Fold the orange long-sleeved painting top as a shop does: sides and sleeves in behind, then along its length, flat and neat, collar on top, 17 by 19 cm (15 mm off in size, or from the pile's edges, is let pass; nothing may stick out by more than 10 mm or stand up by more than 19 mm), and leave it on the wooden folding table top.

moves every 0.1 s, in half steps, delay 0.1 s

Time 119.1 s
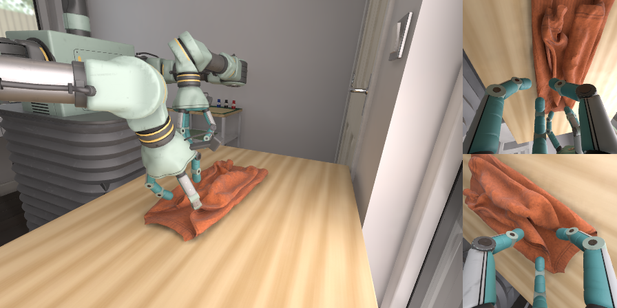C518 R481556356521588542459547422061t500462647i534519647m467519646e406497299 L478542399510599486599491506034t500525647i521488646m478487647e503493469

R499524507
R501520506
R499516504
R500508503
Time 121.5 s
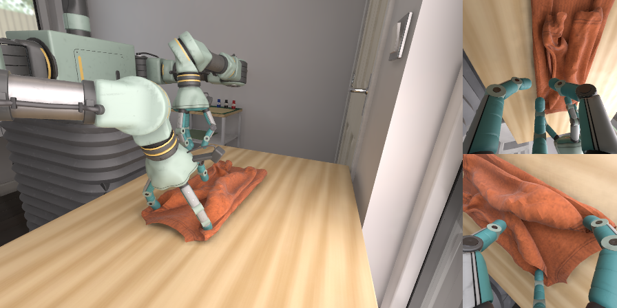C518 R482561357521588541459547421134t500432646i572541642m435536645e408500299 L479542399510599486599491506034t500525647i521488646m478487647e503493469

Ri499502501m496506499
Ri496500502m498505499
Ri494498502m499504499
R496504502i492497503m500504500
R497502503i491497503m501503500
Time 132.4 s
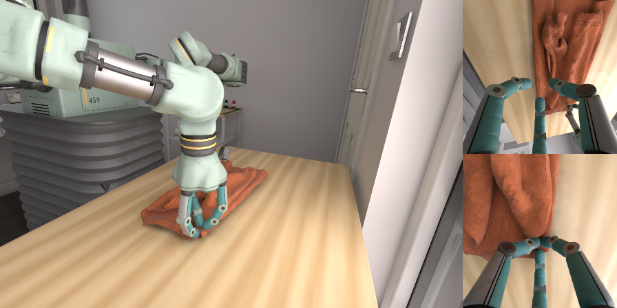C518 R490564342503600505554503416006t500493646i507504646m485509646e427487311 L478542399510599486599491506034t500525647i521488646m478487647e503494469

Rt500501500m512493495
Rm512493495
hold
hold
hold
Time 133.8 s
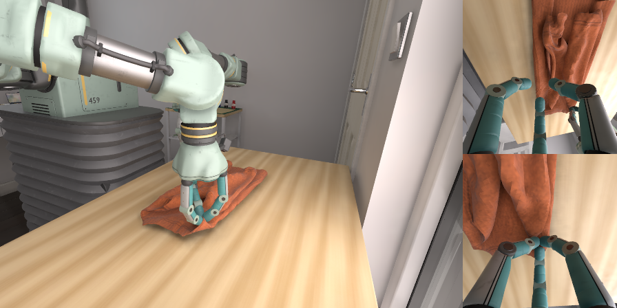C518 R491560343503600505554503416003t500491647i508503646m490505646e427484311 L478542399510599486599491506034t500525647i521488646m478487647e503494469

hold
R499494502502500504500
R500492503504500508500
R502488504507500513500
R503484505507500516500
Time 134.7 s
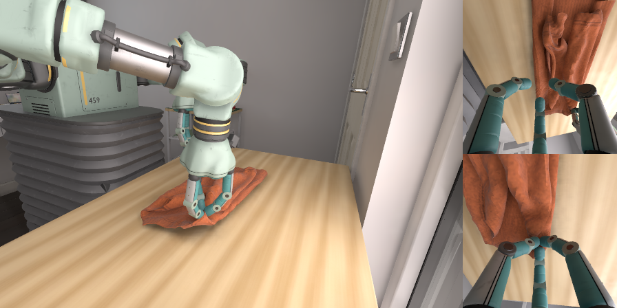C518 R491556344488599512553516417003t500491647i508503646m490505646e433482316 L478542399510599486599491506034t500525647i521488646m478487647e503494469

R505480507509500520500
R505482507508500519500
R503484505507500516500
R501486506507500513500
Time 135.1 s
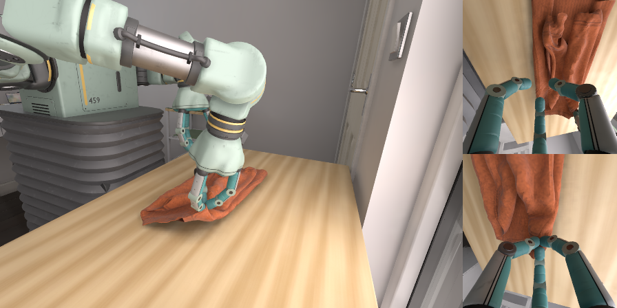C518 R492553345476596518551527418003t500491647i508503646m490505646e438482322 L478542399510599486599491506034t500525647i521488646m478487647e503493469

hold
hold
hold
hold
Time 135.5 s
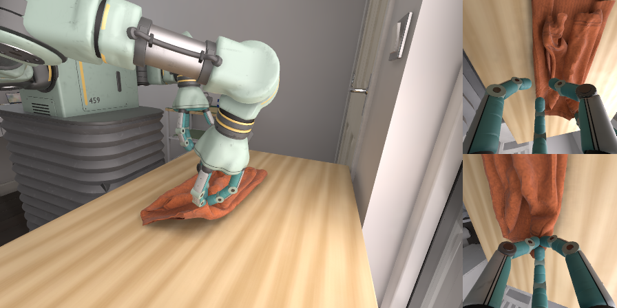C518 R492552345472594520549532419003t500491647i508503646m490505646e440482323 L478542399510599486599491506034t500525647i521488646m478487647e503493469

hold
Lt500490500i492505501m490494500
Lt500488501i492504501
Lt500487500i492504501m489494500
Lt500492499i492505499m489494499
hold
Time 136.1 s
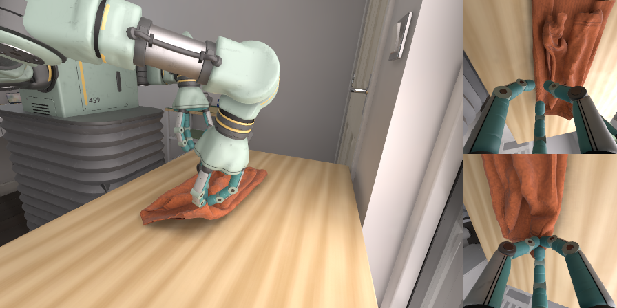C518 R492552345472594520549532419003t500491647i508503646m490505646e440482323 L478542399510599486599491506028t500513647i514492648m467481647e503493469

hold
hold
Li499500500
hold
hold
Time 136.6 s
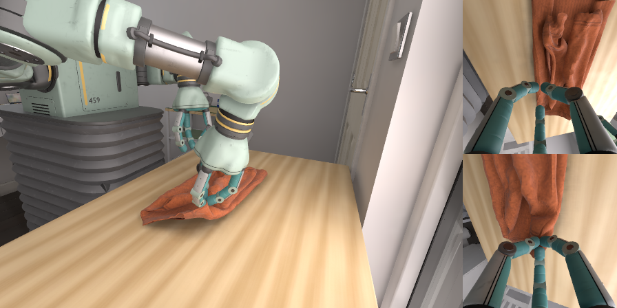C518 R492552345472594520549532419003t500491647i508503646m490505646e440482323 L478542399510599486599491506028t500510646i509495647m461478646e503493469

L495498491
L491498480502500501500
L485498467
L480498461504500501500
L480500455504500501500
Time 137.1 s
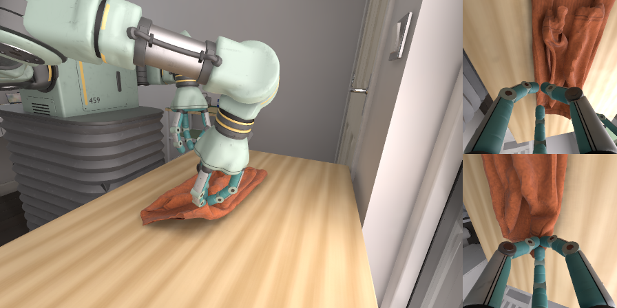C518 R492552345472594520549532419003t500491647i508503646m490505646e440482323 L477542394509599487599491505028t500510646i509495647m461478646e502493464

L478500451506500502500
L477502448506500502500
L474504446506500502500
L476508444506500502500
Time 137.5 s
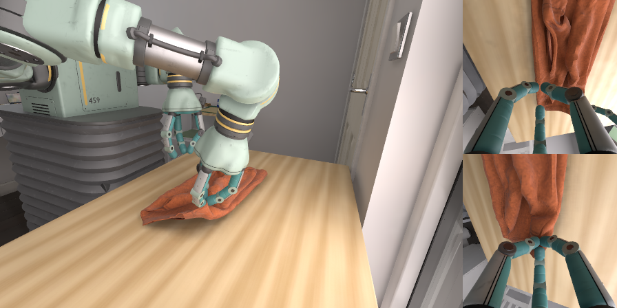C518 R492552345472594520549532419003t500491647i508503646m490505646e440482323 L473542387508599491600492505028t500510646i509495647m461478646e498492453

L476510444506500502500
L476512444507500503500
L477512446507500503500e469514436
L479514447507500503500e468514441
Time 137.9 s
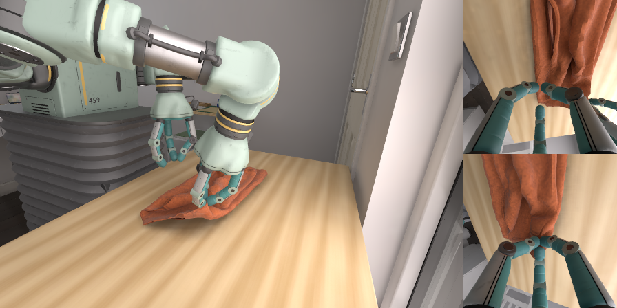C518 R492552345472594520549532419003t500491647i508503646m490505646e440482323 L469545377506600495600494505028t500510646i509495647m461478646e493492442

L479518450507500503500
L481522454506500502500
L481522457507500503500
L484522459506500502500
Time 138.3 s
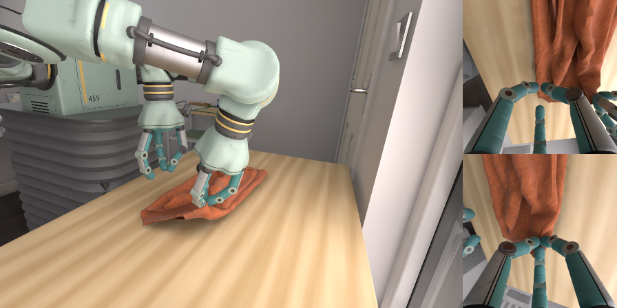C518 R492552345472594520549532419003t500491647i508503646m490505646e440482323 L466548368504600500600496505028t500510646i509495647m461478646e488494432

L486522463506500502500
L488526467506500502500
L489528473
L489536476
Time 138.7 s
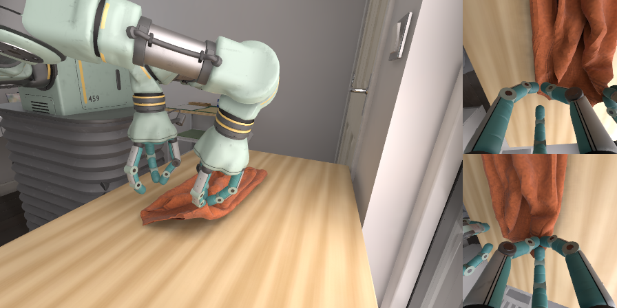C518 R492552345472594520549532419003t500491647i508503646m490505646e440481323 L464553361503600505600497504028t500510646i509495647m461478646e482496425

L491542480
L494544488
L497540495
L497534500
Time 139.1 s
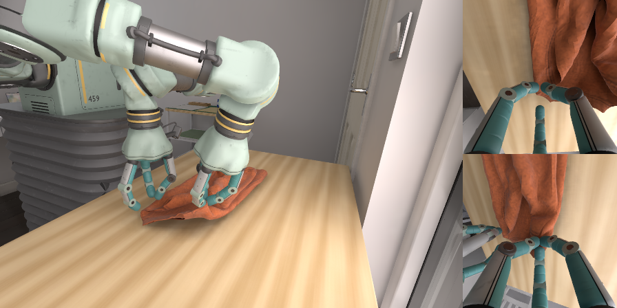C518 R492552345472594520549532419003t500491647i508503646m490505646e440481323 L462560357502600505600498504028t500510646i509495647m461478646e479501422

L499526502
L500516503
hold
hold
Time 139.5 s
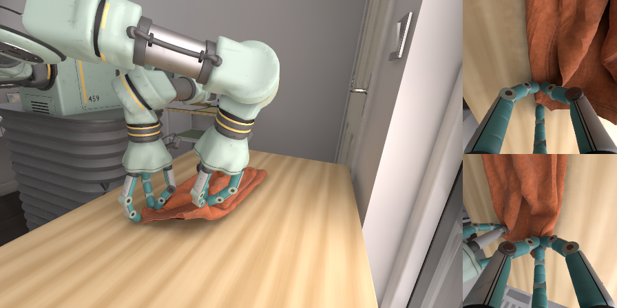C518 R492552345472594520549532419003t500491647i508503646m490505646e440481323 L462565357502600505600497505027t500510646i508495647m461478646e479503422

hold
Lm511506501
hold
Lm510506501
Lm510505501
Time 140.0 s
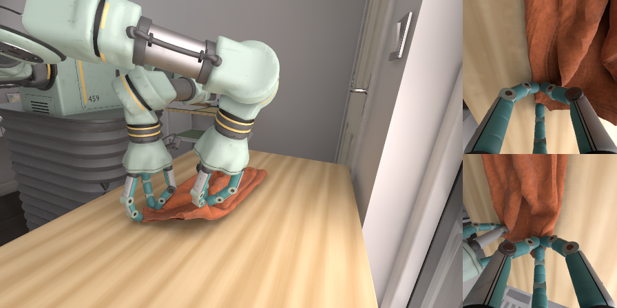C518 R492552345472594520549532419003t500491647i508503646m490505646e440482323 L462565357502600505600497504021t500510646i508495647m469482647e479503422

Lm510505500
Lm511505500
Lm512506498
Lm512507497
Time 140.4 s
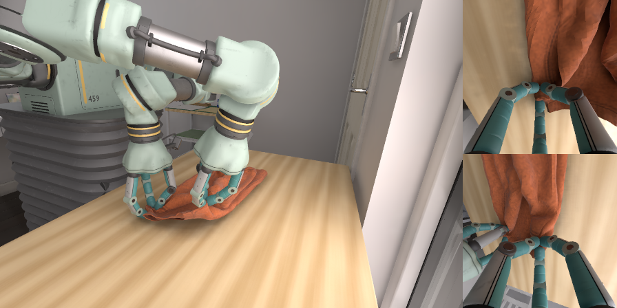C518 R492552345472594520549532419003t500491647i508503646m490505646e440482323 L462565357502600505600497505013t500510646i508495647m479487648e479504422

Lm504503498
Lm496499500
Lm493497500
hold
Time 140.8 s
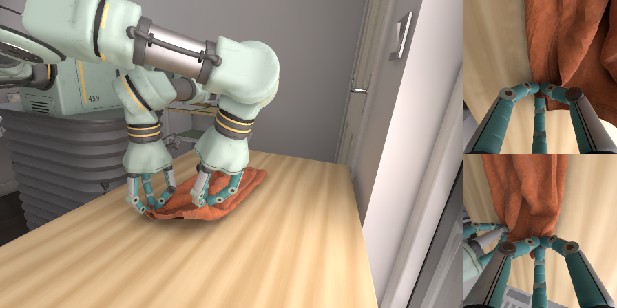C518 R492552345472594520549532419003t500491647i508503646m490505646e440482323 L462565357502600505600497505010t500510646i508495647m483490646e479504422

hold
L497500503
Lt500497500i497502499m508504501
Lm510506499
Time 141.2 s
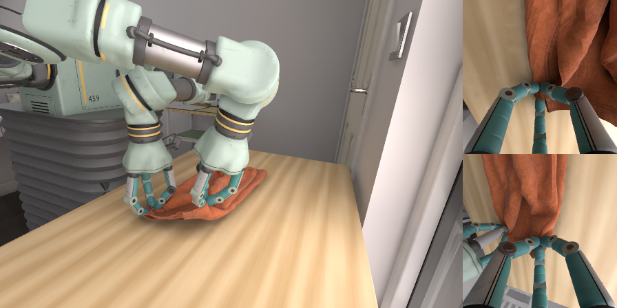C518 R492552345472594520549532419003t500491647i508503646m490505646e440482323 L462565357502600505600497505012t500509646i508495646m480489646e479504422

Lm511507497
Lm513508495
Lt500498499m513507495
Lm513507495
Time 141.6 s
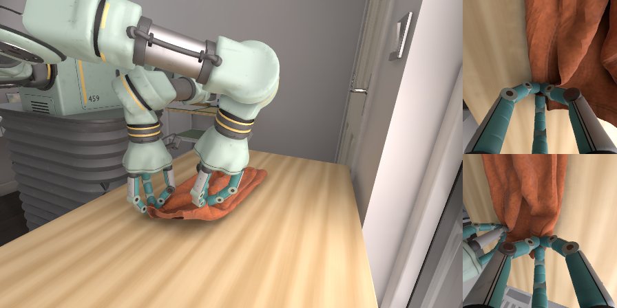C518 R492552345472594520549532419003t500491647i508503646m490505646e440482323 L462564357503600505600497505004t500508647i508497647m488494646e479503422

Lm513507494
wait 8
L500494503500500497500
L500486503498500496500
L501476506496500492500
L501466506492500491500
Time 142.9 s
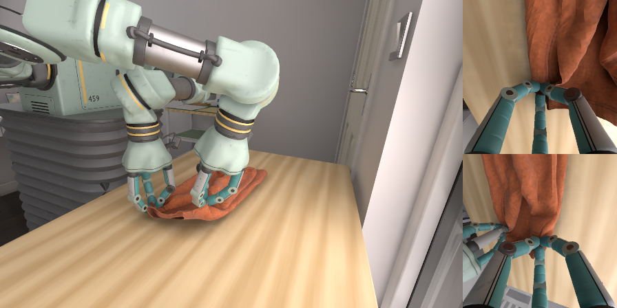C518 R492552345472594520549532419003t500491647i508503646m490505646e440482323 L462563357504600504600496504005t500509647i509497647m489495646e480502422

L501460508490500490500
L501458508489502488500
L501458511489500488500
L501462511490500490500
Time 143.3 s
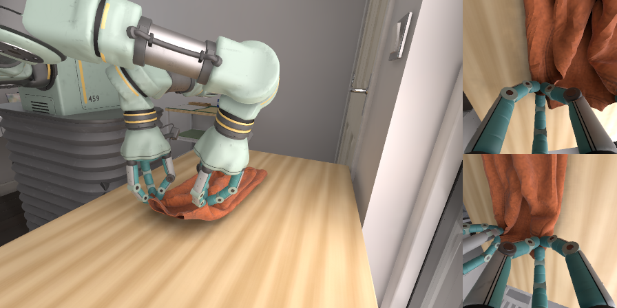C518 R492552345472594520549532419003t500491647i508503646m490505646e440481323 L463557358511599498599489505005t500509647i509497647m489495646e482498425

L501466511491500492500
L500474510492500494500
L501482508
hold
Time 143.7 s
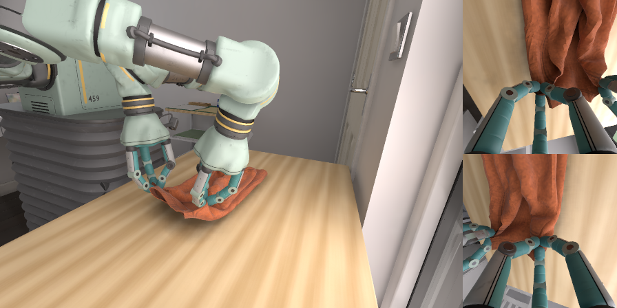C518 R492552345472594520549532419003t500491647i508503646m490505646e440481323 L463552359515599493599485505005t500509647i509497647m489495646e484495427

hold
hold
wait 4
R501490508497500500500 L501490506497502500500
R504482514496498499500 L503484513494502498500
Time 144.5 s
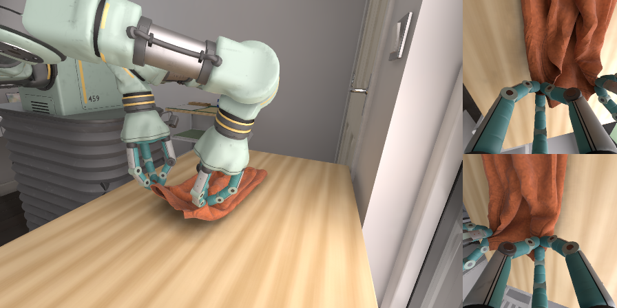C518 R492552345472594520549532419003t500491647i508503646m490505646e440481324 L464551360516598492599485505005t500509647i509497647m489495646e484495427

R508472522493498499500 L508474519491502498500
R510468526490498500500 L510470526491500498500
R512464530488498498500 L512466530488500498500
R514464534488498498500 L512466533488500498500e527500540
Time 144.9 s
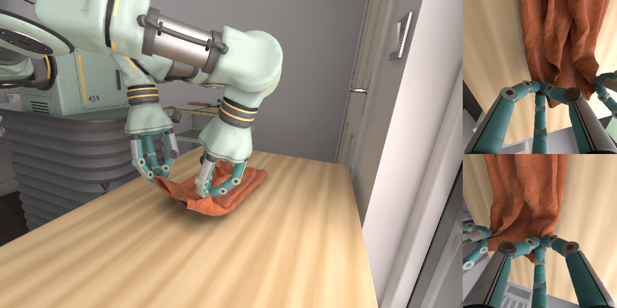C518 R494548349472595515550527418003t500491647i508503646m490505646e442478327 L465547363517598488599484506005t500509647i509497647m489495646e488493432

R515462538487498500500 L515464535487500497500
R517462542486498499500 L517464539487500497500
R519462546483498499500 L520464545484502497500
R519464549483498496500 L521466548483502499500
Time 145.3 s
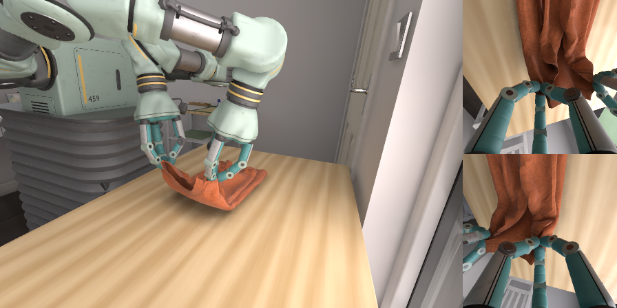C518 R497542355473596507551520417003t500491647i508503646m490505646e446473334 L468542369518596480598483507005t500509647i509497647m489495646e493492441

R521466553481498498500 L524466550482502501500
R523466554480498496500 L524468553483502502500
R526468557480498496500 L527470555483502502500
R526470560478498495500 L528472558482502503500
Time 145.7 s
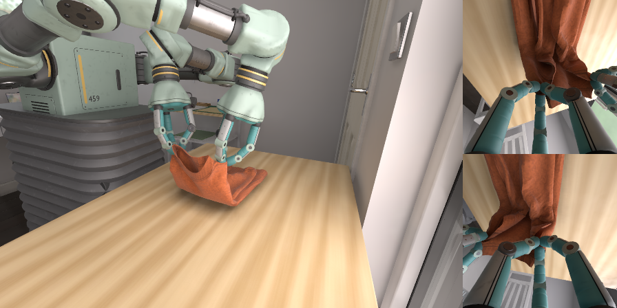C518 R502536363474597495553510416003t500491647i508503646m490505646e450468344 L473536377517594469598484507004t500509647i509497647m489495647e499493454

R526476560478496495500 L528478558480502502500
R526482560478496495500 L526482560480502502500
R525490559482496493500 L526490557480502502500
R524496556483498492500 L526496554482502503500
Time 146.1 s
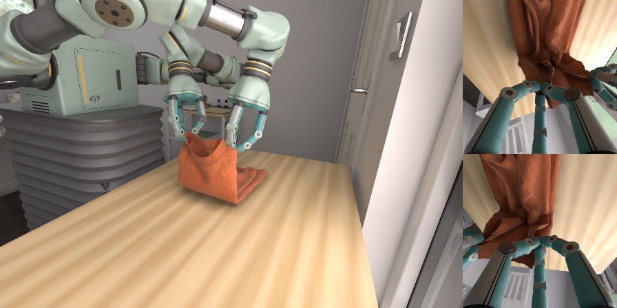C518 R507533373477596483554498416003t500491647i508503646m490505646e455466357 L478533387516589458599486508004t500509647i509497647m489495647e503497469

R523502552485498490500 L525502551485502503500
R521506550485498490500 L524506550486502504500
R521510548486498489500 L522510549487502503500
R518512545488498490500 L520512545487502503500
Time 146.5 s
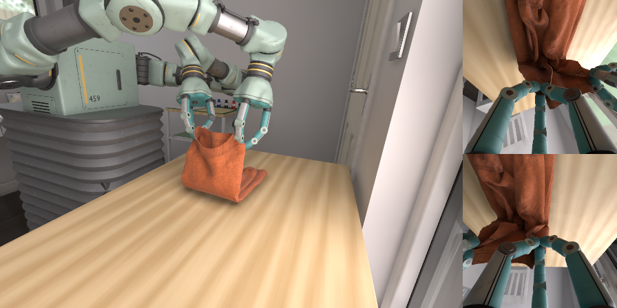C518 R511534382483595474555487417003t500491647i508503646m490505646e458466368 L482534395513586450599489508004t500509647i509497647m489495647e504504485

R516512541489498491500 L517514539489502501500
R512514536491498492500 L516514534489502501500
R513512528492498494500 L513514528490502502500
R508512522494498495500 L510512523493500502500
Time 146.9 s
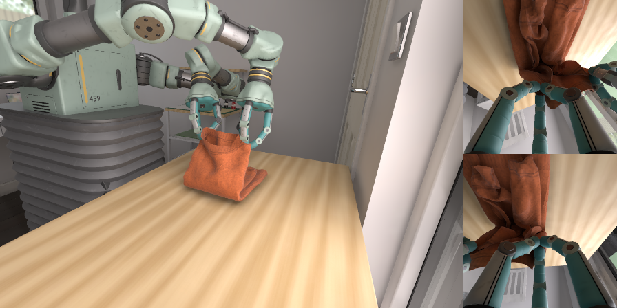C518 R515537388487594467555479419003t500491647i508503646m490505646e460469375 L486537402511582444599491507004t500509647i509497647m489494647e502511496

R504506514497498495500 L504506514
L501502506
L498498499498500499500
R496498499500500500500
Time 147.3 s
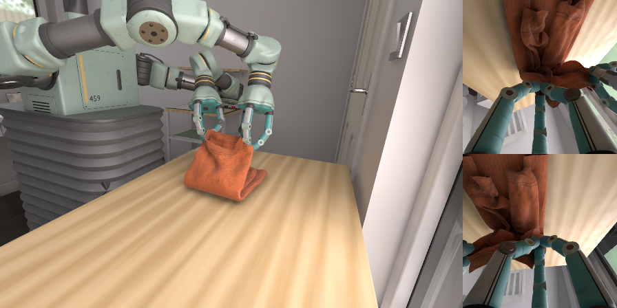C518 R516538390490593466555477420003t500491647i508503646m490505646e460470377 L487538404511581443599492507004t500509647i509497647m489494647e501512500

hold
R497498500
hold
hold
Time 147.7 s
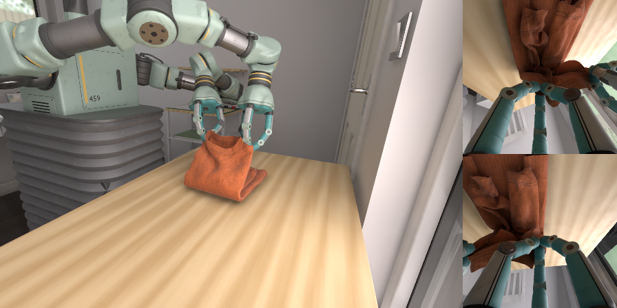C518 R516538390489593466555477420003t500491647i508503646m490505646e460470378 L487538404511581442599492507004t500509647i509497647m489494647e501513500

hold
hold
R495498496
R494498495 L497496497
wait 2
R494496498 L497498497
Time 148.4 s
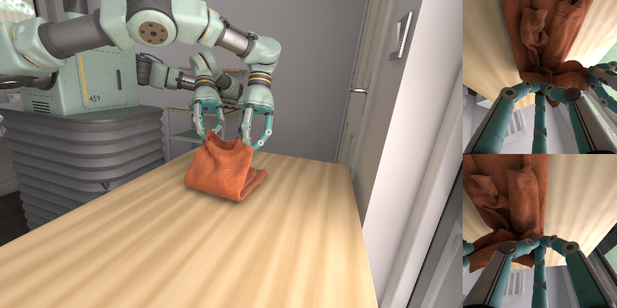C518 R516538390489593466555477420003t500491647i508503646m490505646e460470377 L487538403511581442599492507004t500509647i509497647m489494647e501513500

hold
hold
hold
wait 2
R500500503 L499500504
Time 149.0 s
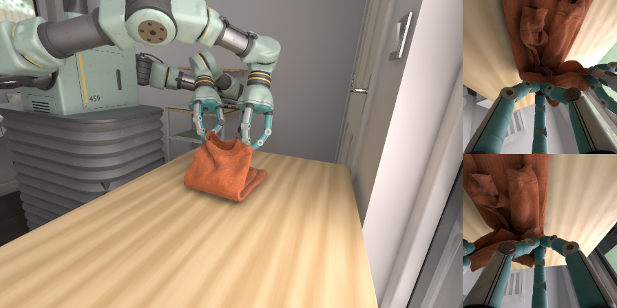C518 R515538390489593466555477420003t500491647i508503646m490505646e460469377 L487538403511581442599492507004t500509647i509497647m489494647e501513499

R502504510498500499500 L502504510497500500500
R505510517498500496500 L506508515
R506514521497500495500 L509512520494502501500
R508516522497498495500 L510516523493502502500
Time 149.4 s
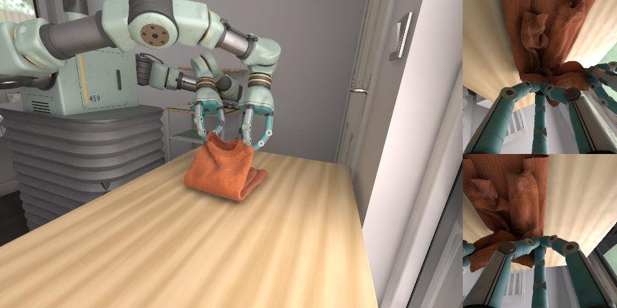C518 R517539392491593465555475420003t500491647i508503646m490505646e461471379 L488539405511580441599492507004t500509647i509497647m489494647e500515503

R510520523497498495500 L511520524493502502500
R510522526495498493500 L511524527493500502500
R510524526495500493500 L511524527492500501500
R509524528495498493500e508540535 L513526528492500501500
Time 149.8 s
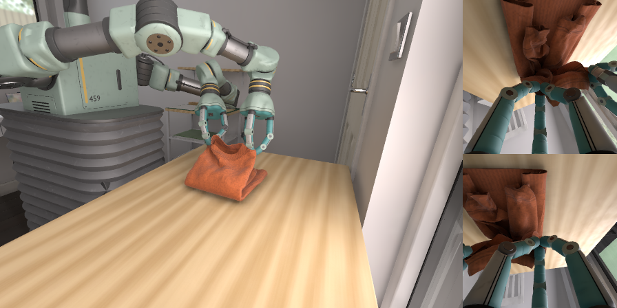C518 R519544397494592462555471422003t500491647i508503646m490505646e462475385 L490544411509577437600494507004t500509647i509497647m489494647e496520512

R510526526497498495500e506546531 L511528527492502501500
R510528526498498493500 L513528526
R510528523 L511528524494500501500
R508526522498500496500 L509526520
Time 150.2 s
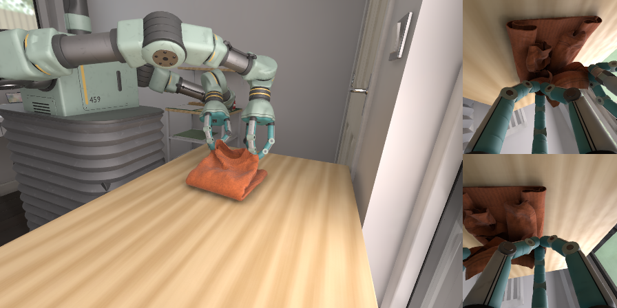C518 R522549401497592461555468422003t500491647i508503646m490505646e463481389 L493549415508575434600495506004t500509647i509497647m489494647e492524520

R505526519 L508526519497500500500
R503520515497498497500e503542525 L506520515497500500500
R501516511e503548513 L504516511
R499510504500500497500 L501508506
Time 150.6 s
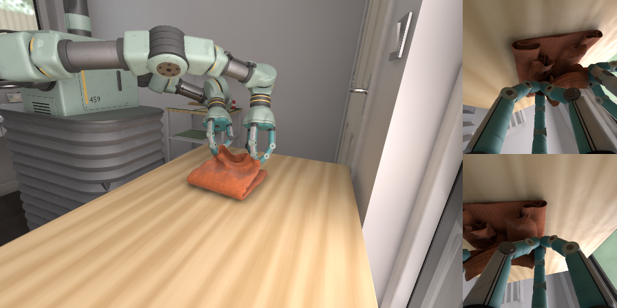C518 R523553404499591459555467423003t500491647i508503646m490505646e463487393 L494553418508573433600495507004t500509647i509497647m489494647e489527525

hold
hold
L497498500
hold
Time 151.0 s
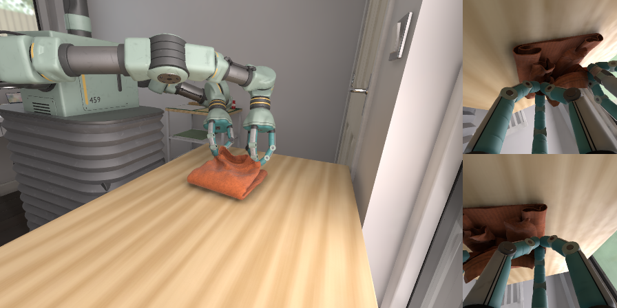C518 R523554404499591459554466423003t500491647i508503646m490505646e464489393 L494553418508573433600495507004t500509647i509497647m489494647e488527525

hold
R497498500498500499500 L498500499497500500500
R496502502496500499500e497518510 L497500500496502499500
R495504503494498498500e503528513 L496504502493502499500
R493506505493498497500e502538507 L497504503492502501500
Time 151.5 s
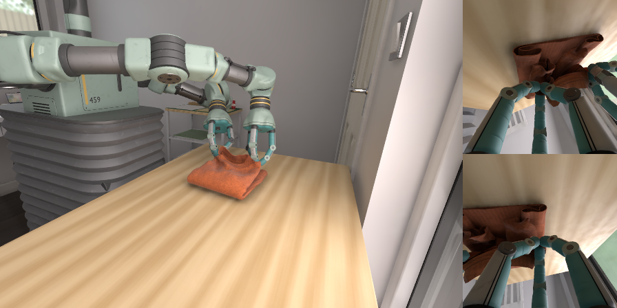C518 R523554405500591458554465424003t500491647i508503646m490505646e464490393 L495554418508572431600495506004t500509647i509497647m489494647e487527527

R493512502491498495500e499548507 L496510502492500501500e490516510
R493510502489500494500e500552510 L497506503489500501500e483516517
R494508501489500494500e500546513 L497506503489500501500
R493506502491498495500e498542512 L496506505489500501500
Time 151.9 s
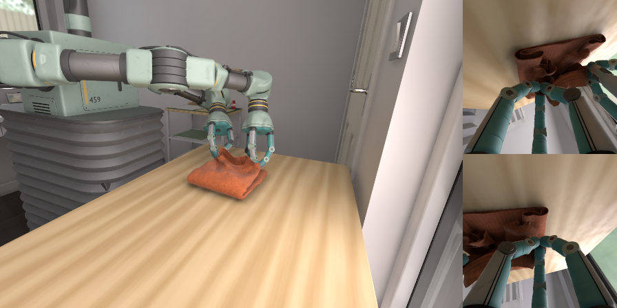C518 R523556405502588453554460426003t500491647i508503646m490505646e464498393 L494555419507568427600496506004t500509647i509497647m489494647e484530530

R494502501 L497506503492500501500
L496506502494500501500
R495498496498500499500 L497502500
R497498497
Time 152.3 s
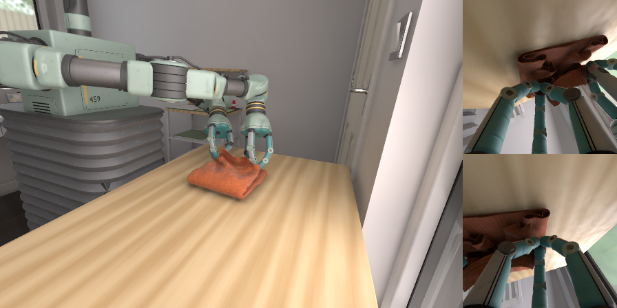C518 R523557406504587451554457428003t500491647i508503646m490505646e464501393 L494557419506565424600497506004t500509647i509497647m489494647e482532532

hold
hold
hold
hold
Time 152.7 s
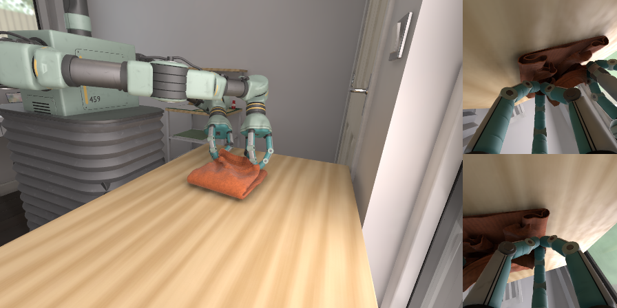C518 R523557406504587450553456428003t500491647i508503646m490505646e463501393 L494557419506565424600497506004t500509647i509497647m489494647e482532532

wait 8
L497498500
L496498505
L494498508
L494498511
L494498508
L494498508
